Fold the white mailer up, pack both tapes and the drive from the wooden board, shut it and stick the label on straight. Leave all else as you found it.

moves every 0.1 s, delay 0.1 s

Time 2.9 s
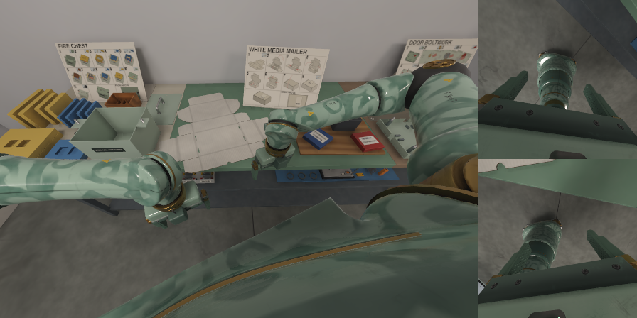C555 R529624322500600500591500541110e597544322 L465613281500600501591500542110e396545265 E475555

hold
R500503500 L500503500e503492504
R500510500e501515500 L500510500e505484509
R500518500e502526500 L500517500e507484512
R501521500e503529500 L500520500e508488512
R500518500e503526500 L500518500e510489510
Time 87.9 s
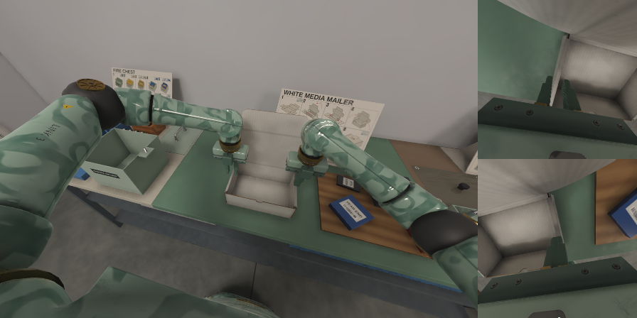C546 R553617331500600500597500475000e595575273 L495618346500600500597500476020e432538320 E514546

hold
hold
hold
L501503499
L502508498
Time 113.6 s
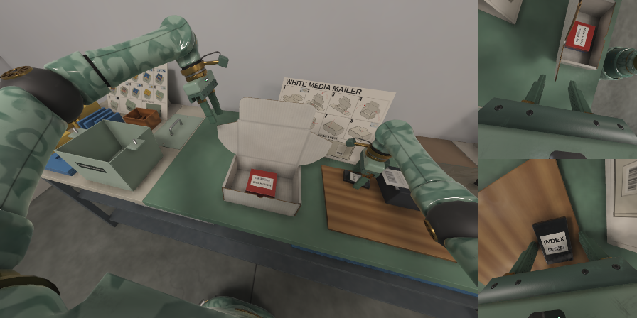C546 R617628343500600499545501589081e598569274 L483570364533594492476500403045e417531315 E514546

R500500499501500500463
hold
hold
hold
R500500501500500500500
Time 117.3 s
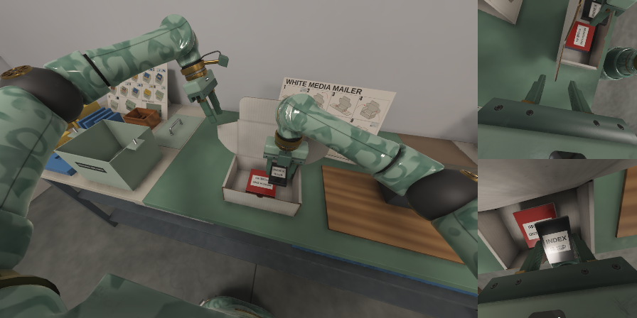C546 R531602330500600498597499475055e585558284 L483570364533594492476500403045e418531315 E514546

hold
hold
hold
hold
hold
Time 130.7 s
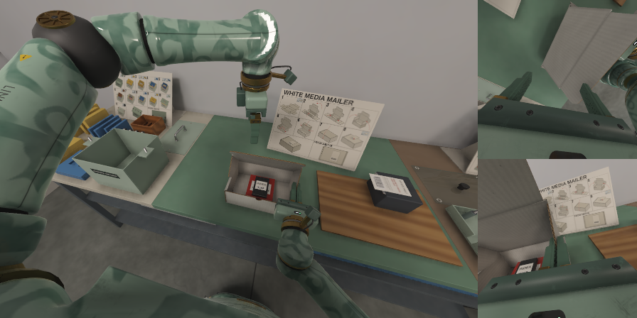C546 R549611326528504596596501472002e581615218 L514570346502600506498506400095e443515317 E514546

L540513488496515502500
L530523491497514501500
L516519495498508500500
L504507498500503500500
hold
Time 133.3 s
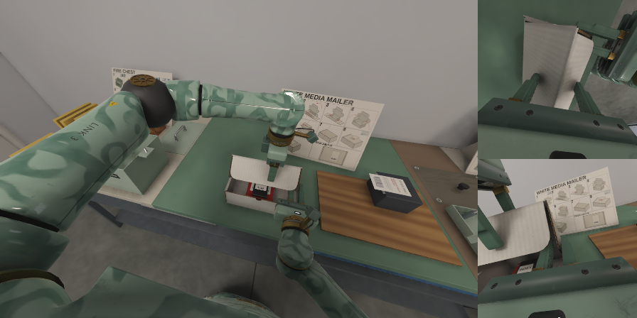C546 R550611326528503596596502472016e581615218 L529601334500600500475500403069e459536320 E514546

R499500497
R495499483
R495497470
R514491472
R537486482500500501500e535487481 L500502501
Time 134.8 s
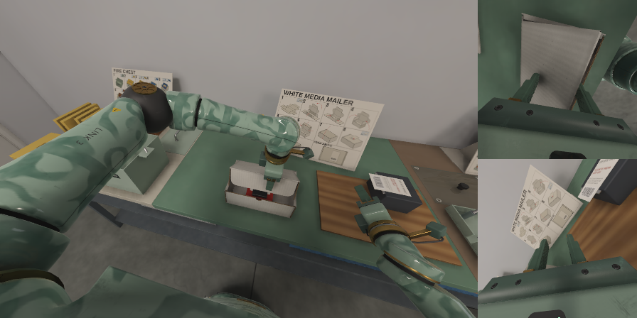C546 R599607316525529592555574462036e610598197 L529611333504599516475516405071e457539320 E514546

R549507508499511530500 L499516499
R549506508498511528500 L499514499
R550506508498511526500 L499511500
R547506508499510522500
R529504505499507513500
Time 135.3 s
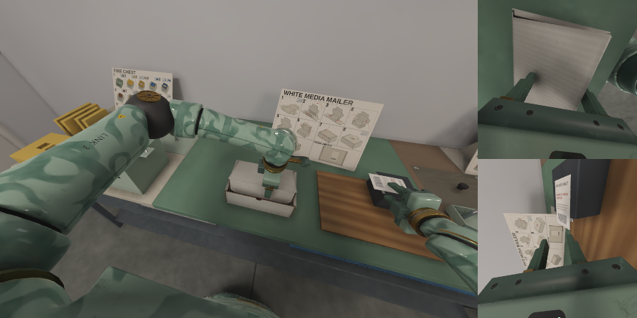C546 R626611320524544587500589455036e619590201 L529617333505598518475519405084e457543320 E514546

R510501502
hold
hold
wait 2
R500501502
R500502502
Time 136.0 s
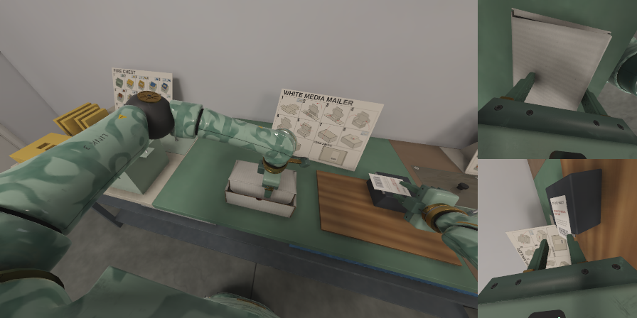C546 R634612321524547585487588455036e621587202 L529618333505598518475519405084e457543320 E514546

hold
hold
R499500501
hold
R496502502 L499503500497500501508
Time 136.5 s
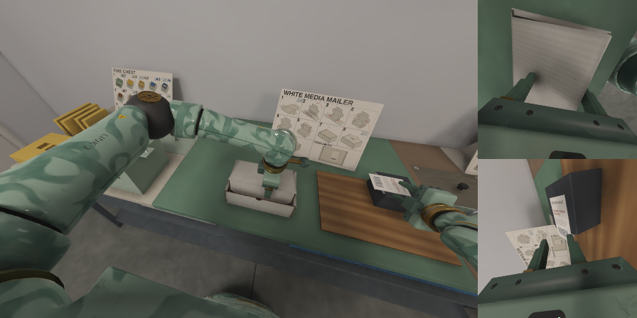C546 R634612321524547585487588455036e621588203 L529618333505598518475519405084e457543320 E514546

R487506504 L498502496494500502500
R482511506e488515505 L498501493492500502515
R484516506e487516506 L498499491492500502500
R490520506e487515506 L498497490492500503509
R495523505501501500500e488513505 L498497489491500503500
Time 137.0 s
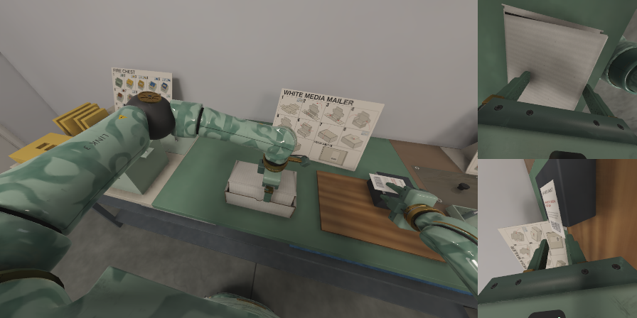C546 R627618324524547585487588454036e617593204 L528617329502600508475508404110e457543320 E514546

R500519507e491508507 L498499491493500502500
R503510511e496504512 L498505494
R505502515 L498510496
R504500517 L498512497
R504499514 L499511498
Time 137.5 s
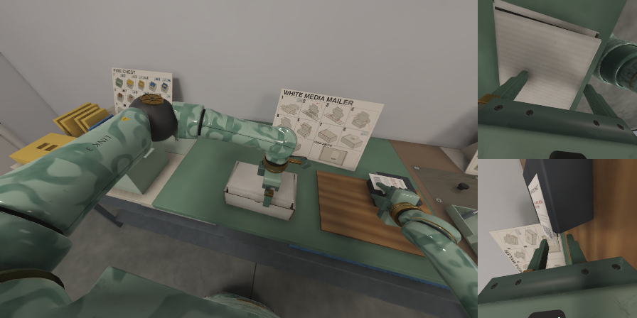C546 R628625330524546585487589455036e613598210 L527619326500600501475501403110e458544320 E514546

R502499507 L499511499
L499510499
hold
R500500499500500500464
hold
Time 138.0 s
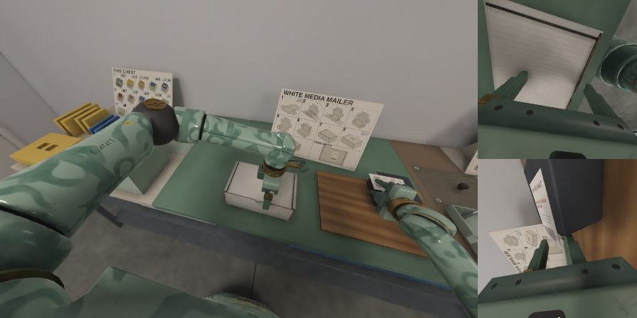C546 R629625333524547585487589455036e613598214 L527622326500600502475502403110e458547320 E514546

hold
hold
hold
hold
R500500500 L498484500
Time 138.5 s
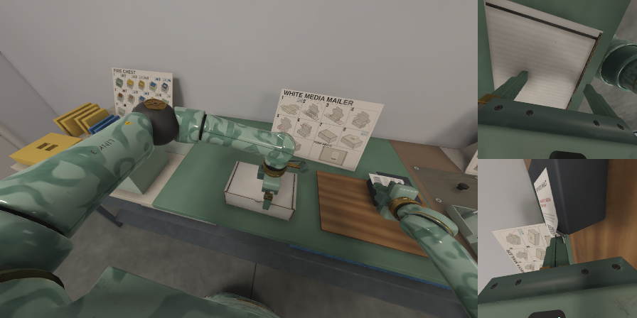C546 R629623333525545586488589457000e613598214 L527622326500600502475502403110e459547320 E514546

R500492500 L496465502
R500480500 L488459507
R500471499 L477465512499500500472
R498466499 L467478518
R499464500e514485503 L461489522499499500460
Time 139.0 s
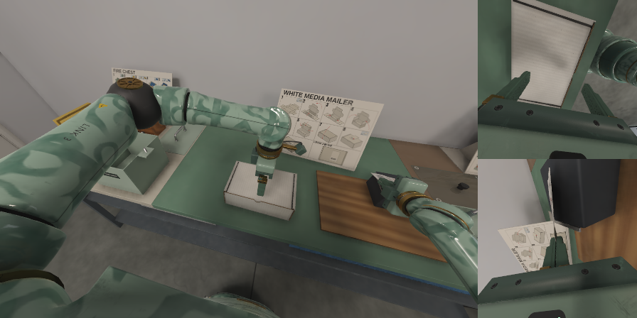C546 R629614333524547585487589455000e615595214 L520606330500600501475501403086e451537321 E514546

R500477500e511489503 L459494523500500501460
R500492500e504496502 L459496522500500501460
Re500499501 L460497522500500500460
L459497523500500500479
L459497522
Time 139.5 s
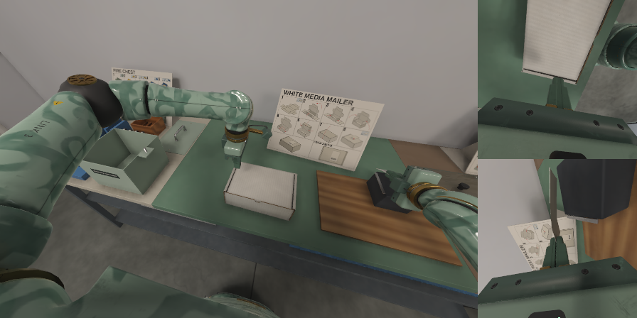C546 R629606333524546585487589455000e619591214 L498604342500600500475500403000e432536320 E514546

L462497520
L477498513
hold
hold
hold
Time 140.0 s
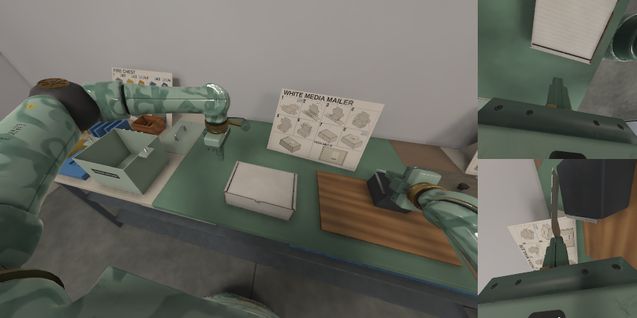C546 R629606333524546585487589455000e619591214 L485603349500600500475500403000e421537318 E514546

hold
hold
R500498499
hold
hold
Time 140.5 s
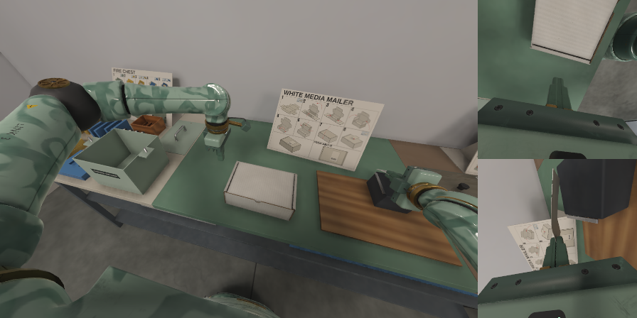C546 R629606333524546585487589455000e619591214 L485603349500600500475500403000e421537318 E514546

hold
R476499499500489500500 L505501500
R453500498500478500500 L511501500
R444500497500475500500 L514501499
R443500497500474500500 L514502500501501500500
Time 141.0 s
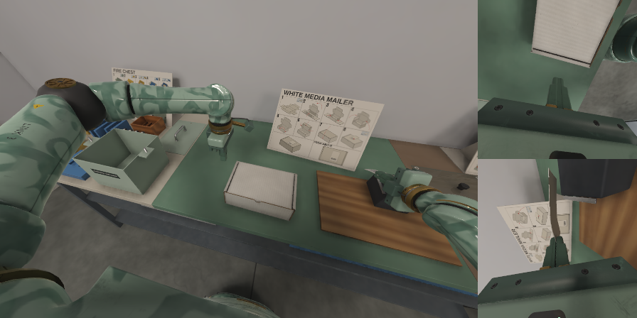C546 R616606332507547588496588454000e622588213 L488603349500600500475500403000e423537319 E514546

R443500496500473500500 L513502500
R444500495500473500500 L513502500
R445500494500474501500 L513502500
R445500494500474501500 L514502500
R445499494500473500500 L514502500501501499500
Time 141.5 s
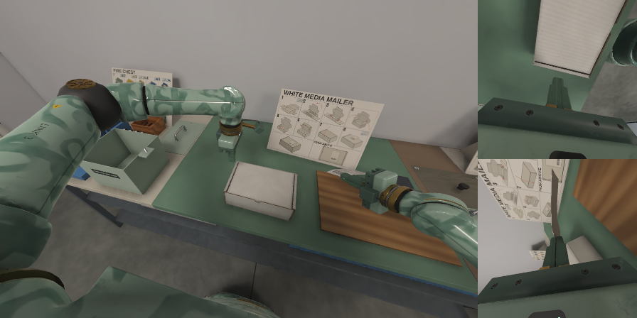C546 R586606331465546582518589457000e628579216 L496604349500600501474501403000e430538320 E514546

R444499494500473500500 L513502500
R444499493500474500500 L513502500
R445500492500474501500 L514501500
R446501492500473501500 L514501500501501500500
R446502492501473500500 L513502500
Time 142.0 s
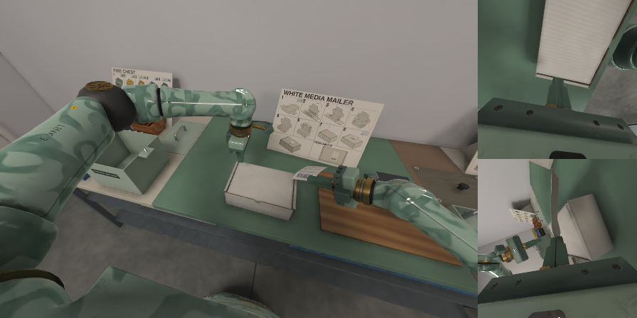C546 R556606327431546556535589471000e625580229 L504606350500600502473502404000e437539321 E514546

R447502492501473500500 L513502500
R448503492500475500500 L513502499
R449504493500484500500 L514502499
R454504495500493500500 L513501500501501500500
R475507497 L507500500
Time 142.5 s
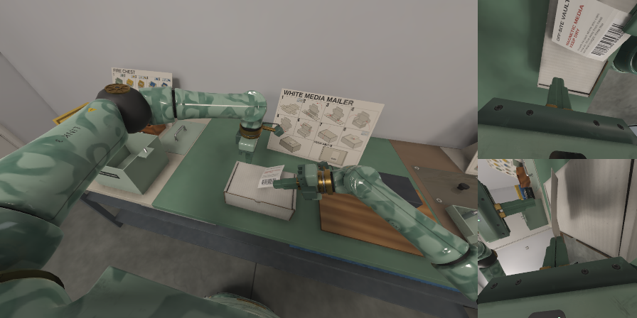C546 R528608324415545525544589488000e613587246 L511607350500600502472502404000e444540321 E514546

R496510498 L502500499
R506513497
R507513497
R507513498 L500499500
R506512498
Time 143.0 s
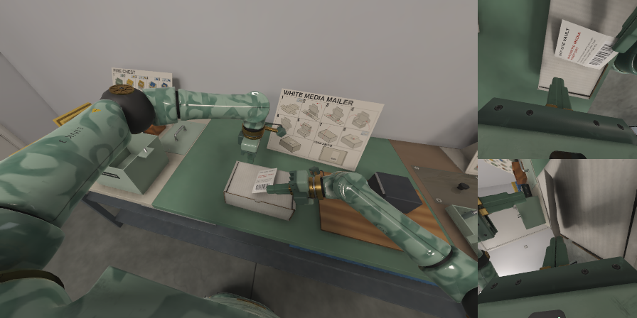C546 R526614323414545525544589488000e610590247 L512607350500600503472503404000e446540321 E514546

R504507499
hold
hold
hold
R501495501 L512509497e512502499
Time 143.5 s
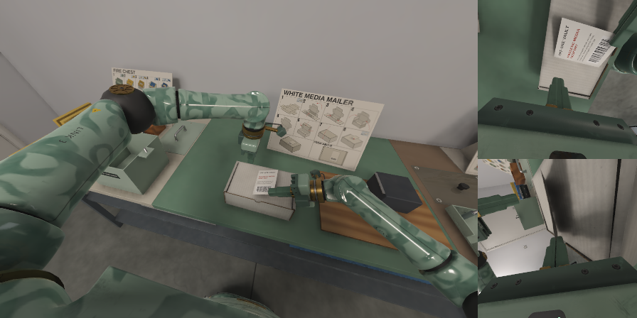C546 R528617322414545525544589488000e610591245 L512607350500600503472503404000e446540321 E514546

R503493502 L524518495
R504498503500499500500 L530521494500500500500
R503504503 L527520494
R500504501 L516518496
L505516498
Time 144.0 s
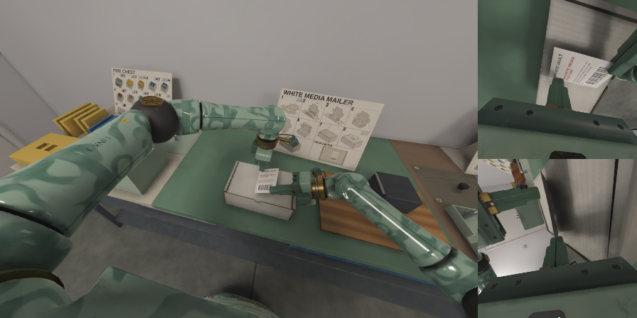C546 R529617324414545524544589488000e610590246 L524616347500600502472502404000e458545319 E514546

L500515499
R500500500 L500514499
L500508500
hold
hold
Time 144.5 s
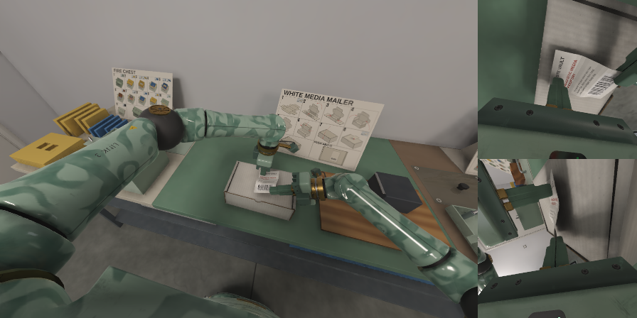C546 R529617324414545524544589488000e610591247 L525622348500600503472503404000e460550319 E514546

R501500500500500500510
hold
hold
hold
R504497499
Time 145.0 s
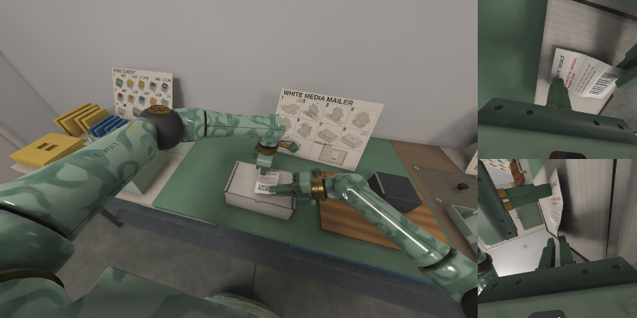C546 R529617324414545524544589488010e610591247 L525622348500600503472503404000e460549319 E514546

R512492497
R517488495
R519487495
R518481495500500500513 L500502499
R517471494 L500495499
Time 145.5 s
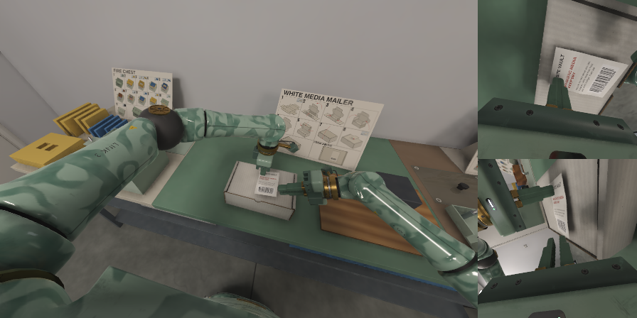C546 R537612322414546524544589488010e614588244 L525622348500600503472503404000e460549319 E514546

R519468489499499500525 L498491494500500500533
R522474480 L494493487
R525483473500500500513 L491498481500500500540
R526494469 L490500479499500500533
R526500467500499501512 L493504484
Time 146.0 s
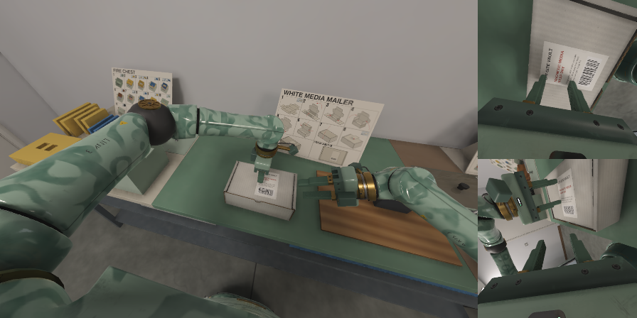C546 R549599312415546525544589488048e625578235 L522619342501600503472503404057e456547320 E514546

R526502466 L497510493
R520502474 L499511498
R509501487 L500506499
R502501497 L499501499
L499494499
